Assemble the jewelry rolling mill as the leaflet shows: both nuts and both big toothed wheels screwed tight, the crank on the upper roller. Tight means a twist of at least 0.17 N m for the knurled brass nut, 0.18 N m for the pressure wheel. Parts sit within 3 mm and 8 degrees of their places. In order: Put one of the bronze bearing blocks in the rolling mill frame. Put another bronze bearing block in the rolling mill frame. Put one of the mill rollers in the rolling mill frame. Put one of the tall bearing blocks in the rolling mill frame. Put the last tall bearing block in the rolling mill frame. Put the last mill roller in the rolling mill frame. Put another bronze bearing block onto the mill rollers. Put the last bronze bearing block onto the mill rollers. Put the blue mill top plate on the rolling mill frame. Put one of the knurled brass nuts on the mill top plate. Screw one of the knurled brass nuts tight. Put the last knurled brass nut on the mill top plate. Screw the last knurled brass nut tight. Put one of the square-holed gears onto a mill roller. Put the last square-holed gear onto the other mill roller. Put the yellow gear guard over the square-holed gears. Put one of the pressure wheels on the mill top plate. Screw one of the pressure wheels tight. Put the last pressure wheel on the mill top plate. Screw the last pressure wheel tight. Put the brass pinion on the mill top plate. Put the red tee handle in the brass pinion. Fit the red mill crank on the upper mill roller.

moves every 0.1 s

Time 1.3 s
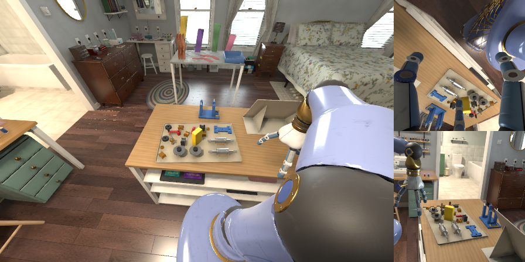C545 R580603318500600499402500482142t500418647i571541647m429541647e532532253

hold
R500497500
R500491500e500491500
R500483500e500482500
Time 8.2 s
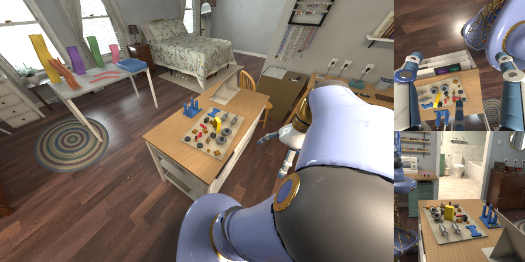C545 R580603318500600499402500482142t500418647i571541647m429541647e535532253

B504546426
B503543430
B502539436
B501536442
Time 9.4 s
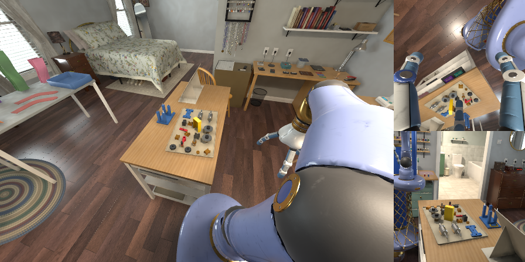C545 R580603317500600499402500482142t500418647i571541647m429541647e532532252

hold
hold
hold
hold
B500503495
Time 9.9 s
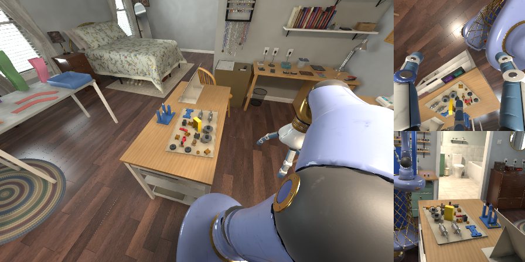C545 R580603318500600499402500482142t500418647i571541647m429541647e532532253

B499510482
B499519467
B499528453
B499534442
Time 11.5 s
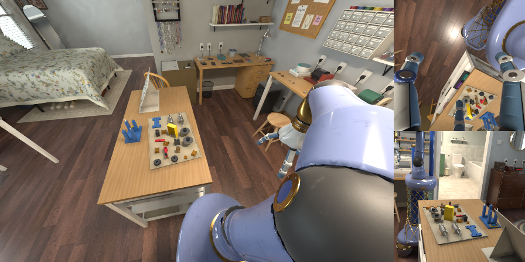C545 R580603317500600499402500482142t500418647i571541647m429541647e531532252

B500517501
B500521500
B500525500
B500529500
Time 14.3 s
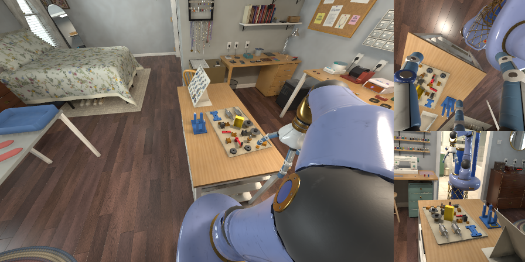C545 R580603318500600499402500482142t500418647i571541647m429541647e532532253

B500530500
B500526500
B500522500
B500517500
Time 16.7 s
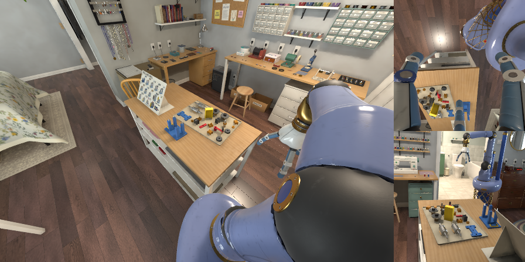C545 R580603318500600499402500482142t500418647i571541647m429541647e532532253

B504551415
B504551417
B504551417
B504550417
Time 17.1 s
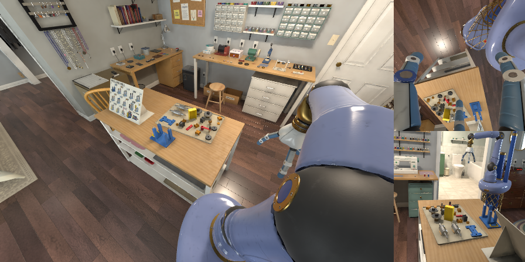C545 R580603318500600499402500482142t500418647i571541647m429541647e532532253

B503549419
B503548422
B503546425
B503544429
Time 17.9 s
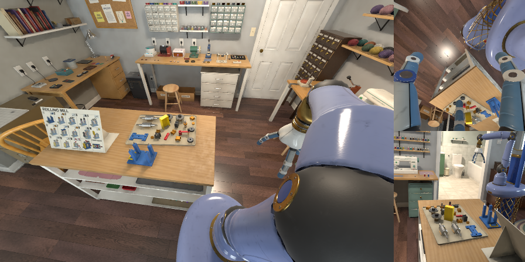C545 R580603318500600499402500482142t500418647i571541647m429541647e530532252

B501527455
B501524461
B501519468
B500515475
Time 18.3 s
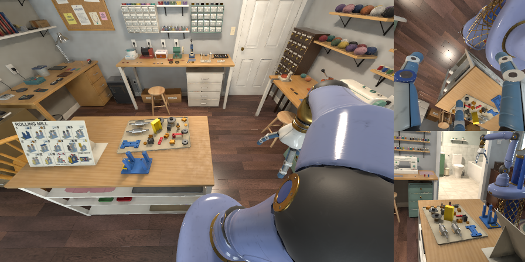C545 R580603318500600499402500482142t500418647i571541647m429541647e532532253

B500511483
B500506490
hold
hold
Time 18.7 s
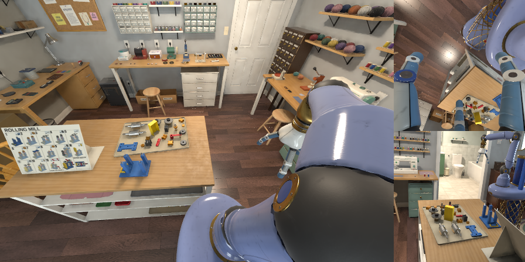C545 R580603318500600499402500482142t500418647i571541647m429541647e532532252

hold
hold
B500501500
B501505499
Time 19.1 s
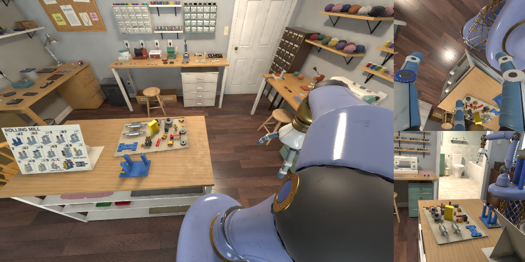C545 R580603318500600499402500482142t500418647i571541647m429541647e532532253

B503511498
B505518497
B506526496
B507532495
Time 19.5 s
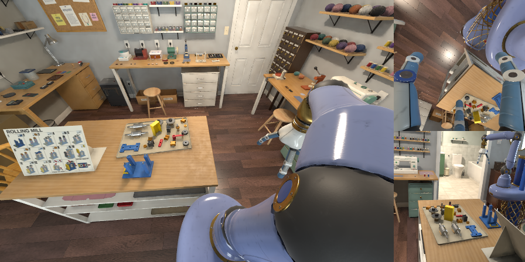C545 R580603317500600499402500482142t500418647i571541647m429541647e530532253

B509537493
B511543493
B512548492
B512552491
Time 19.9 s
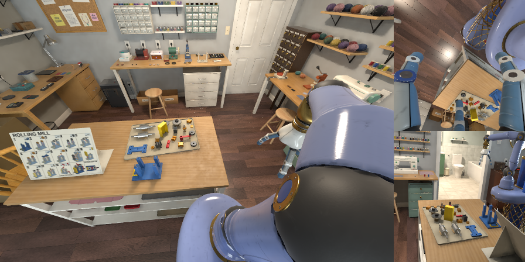C545 R580603317500600499402500482142t500418647i571541647m429541647e532532253

B513555491
B514557491
B515560490
B515561489
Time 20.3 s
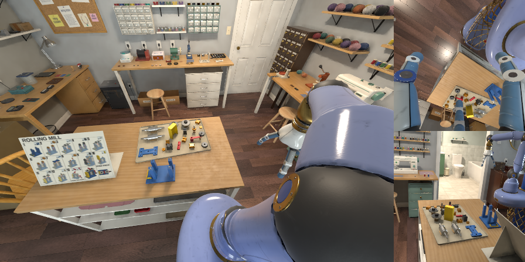C545 R580603317500600499402500482142t500418647i571541647m429541647e532532253

B515561490
B514560490
B514559490
B514557490
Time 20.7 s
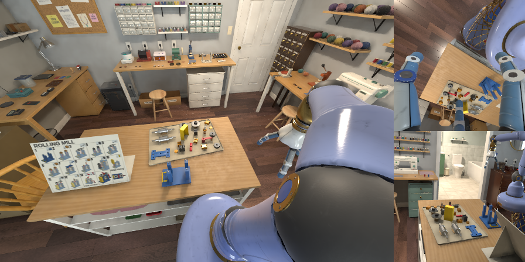C545 R580603318500600499402500482142t500418647i571541647m429541647e532532253

B513554491
B512550492
B511546492
B510541493
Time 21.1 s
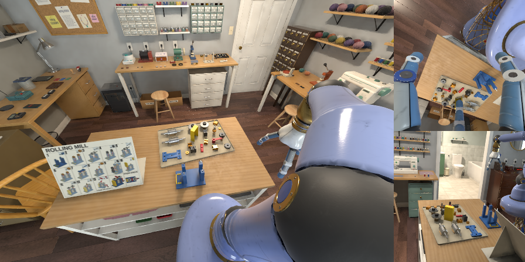C545 R580603318500600499402500482142t500418647i571541647m429541647e532532253

B509535494
B507529495
B505522497
B504516498
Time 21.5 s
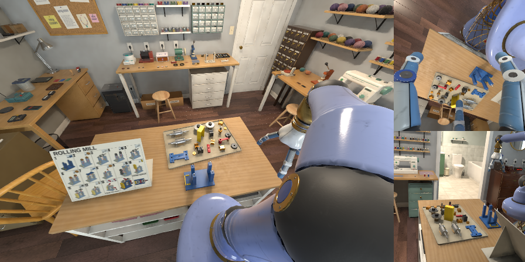C545 R580603318500600499402500482142t500418647i571541647m429541647e532532253

B502508498
hold
hold
hold
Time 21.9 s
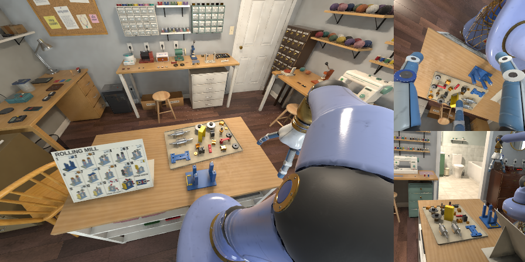C545 R580603318500600499402500482142t500418647i571541647m429541647e532532253

hold
R493506508t500505500i496498500m504498500
R485513517t500510500i491495500m509495500
R474521526t500512500i490494500m510494500
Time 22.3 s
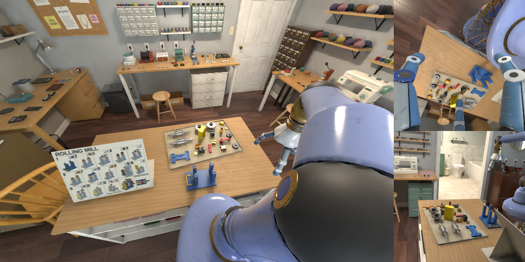C545 R576606321500600499402500482138t500423647i567539647m433539647e533532254

R466527531t500510500i491495500m509495500
R462530534t500507500i491495500m509495500
R461532536t500505500i491495500m509495500
R461532537t500505500i491495500m509495500
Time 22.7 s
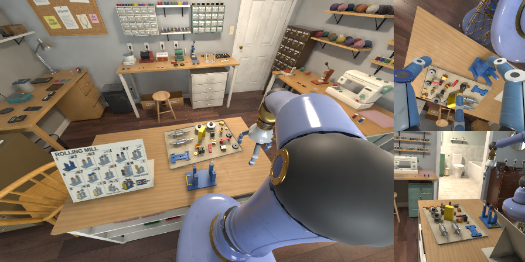C545 R563617333501600498402500482115t500434647i556533647m444533647e535531263

R461533537501499501500t500506500i491495500m509495500
R461533537t500507500i491494500m509494500
R461532537t500508500i491494500m509494500
R461532537t500508500i490494500m510494500
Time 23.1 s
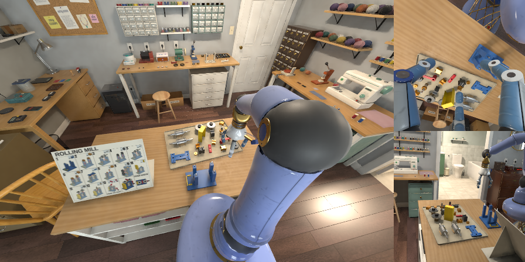C545 R546631349500600498402500481094t500441647i546526647m454526647e536533280

R461533537t500508500i490494500m510494500
R462533537502499501500t500508500i490494500m510494500
R462533537t500508500i489494500m511494500
R462533537t500510500i490494500m510494500
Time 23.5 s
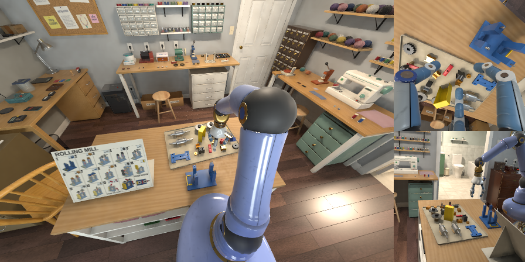C545 R528647367500600499402500480067t500452647i533519647m467519647e534539300

R462535537t500512499i495497499m505497499
R463535537501499500500t500512500i496498500m504498500
R464535535t500509500
R465536534t500502499i493496498m507496498
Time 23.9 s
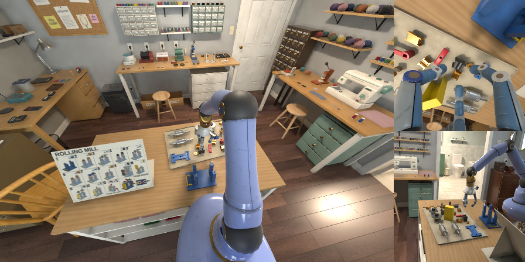C545 R511663382501600498402500479048t500466647i527515647m473515647e527552319

R468536532t500502500i499500500m501499500
R476532525t500503499i497499499m503499499
R484525516t500508499i493496498m507496498
R493513508t500503500i502501500m498501500
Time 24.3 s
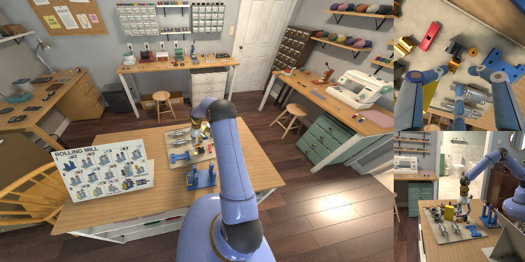C545 R500676393501600498402500479039t500469646i523513646m477513646e521566331

R498504503501500501500
hold
hold
hold
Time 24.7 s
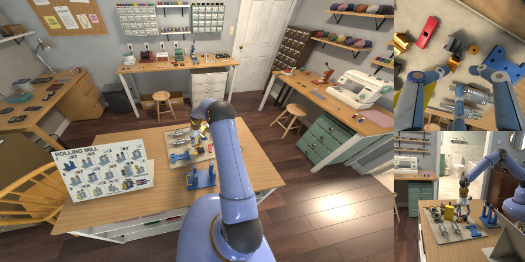C545 R500677393500600499402500479043t500471646i526515646m474514646e521567332

hold
Rt500491500i497498501m504498501
hold
Rt500491500
Rt500493500i496498501m504498501
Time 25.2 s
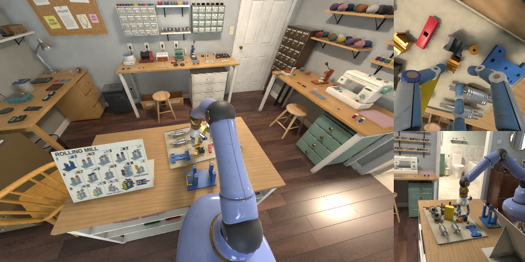C545 R500677393500600499402500479044t500462646i523513647m478513647e521567331

Rm504498501
Ri496498500m504498500
Ri495497499m505497499
Ri495497499m506497499
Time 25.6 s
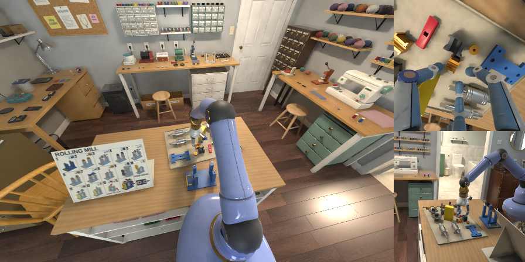C545 R500677393500600499402500479040t500457646i518511647m483510647e521567331

Ri495497499m505497499
Ri496497499
Ri497498500
hold
R500501500
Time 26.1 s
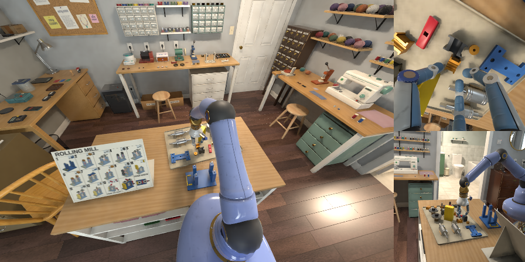C545 R500677393500600499402500479033t500457646i514508647m487508647e521567331

R500508501500499499500
R500517503501497499500
R500522503
R501523501
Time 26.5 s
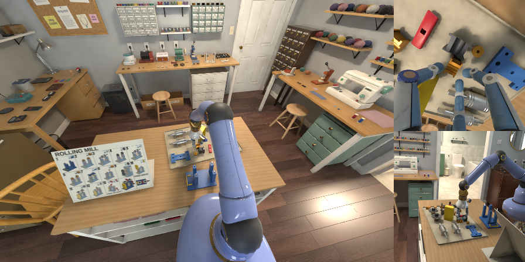C545 R500684394501600500403501476033t500457646i513507647m487508647e520570334

R502518500
R503510501
R503504500
hold
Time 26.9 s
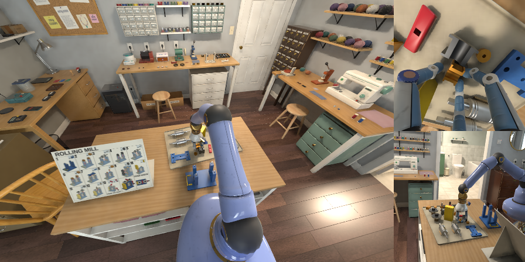C545 R501689395501600500403501477033t500457646i513508647m487508647e520573336

R500500500
hold
Rt500508500
Rt500504502
Rt500504502
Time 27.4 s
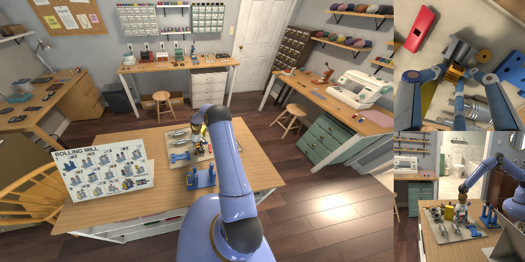C545 R501689395501600500403501477030t500462647i513508647m487508647e520573336

Rt500504502
Rt500506501
Rt500507501
Rt500508500
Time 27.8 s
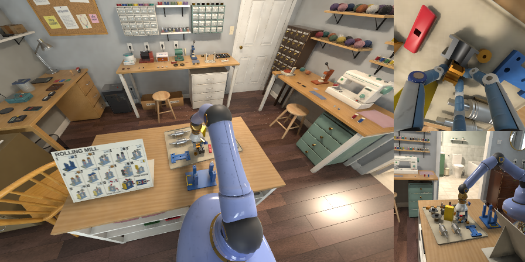C545 R501689395501600500403501477027t500466649i513508647m487508647e520573336

Rt500509500
Rt500510499
Rt500509498i501498499m500498500
Ri501497498m500496499
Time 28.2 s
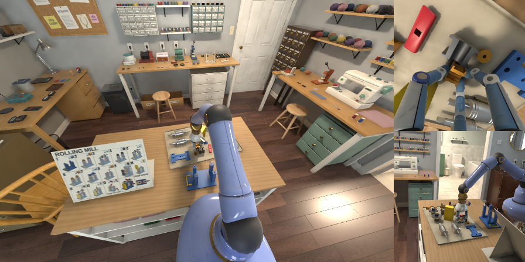C545 R501689395501600500403501477026t500471650i514510647m487510647e520573336

Ri501495498m500494499
Ri500493498m500492498
R500498500i499492499m501492498
R500488500
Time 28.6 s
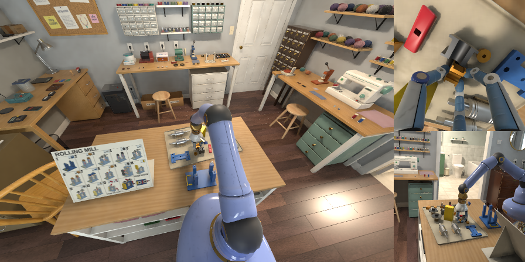C545 R501689395501600500403501477025t500470650i514508646m487509647e520573336

R501476500
R501470500
R500472500
R500483500
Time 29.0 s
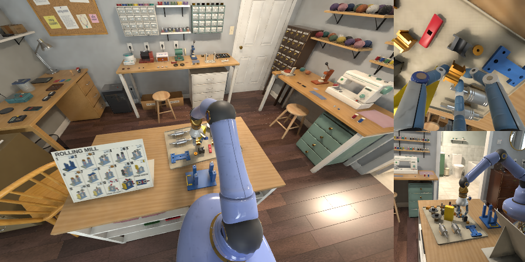C545 R501678395501600500403501477025t500469650i514508647m487508647e521567332

R500494500
hold
hold
R500489492
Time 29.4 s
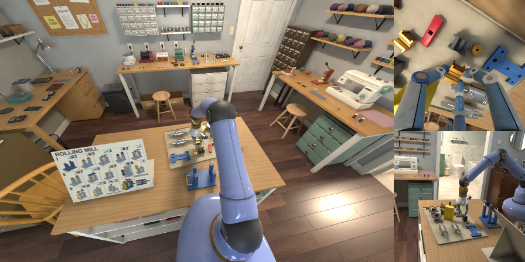C545 R501676394501600500403501477025t500469650i514508647m487508647e521567331

R499478483501500500500
R498472469502501500500
R497471459502501499500
R497472453502501499500
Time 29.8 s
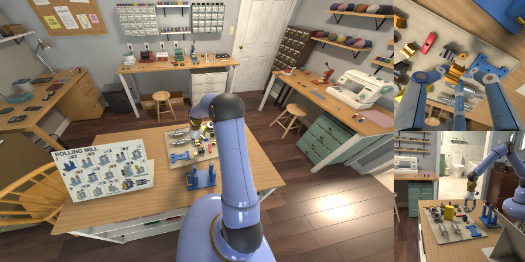C545 R500665380501600504403502478025t500469650i514508647m487508647e522554320

R497475451502501499500
R497478449502501500500
R497481449502502500500
R497483448502502499500
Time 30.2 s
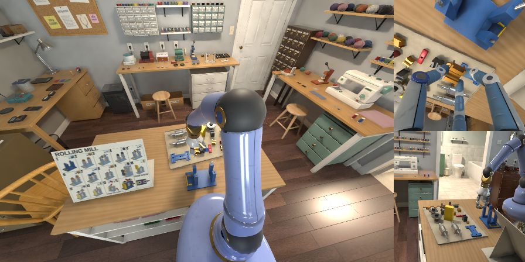C545 R499656359501600509402503480025t500469650i514508647m487508646e523540301

R497486447501501499500
R496493446501501499500
R497501449501501499500
R498510461
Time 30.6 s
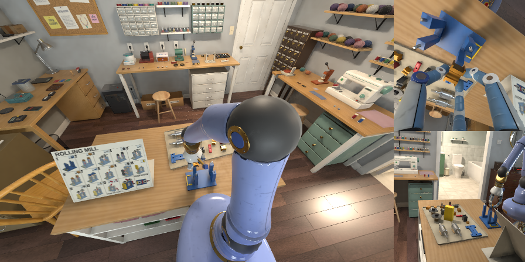C545 R498654337502599512402505482025t500469650i514508647m487508646e526533283

R499516476500500500500
R499512489
R499504497
R500500499
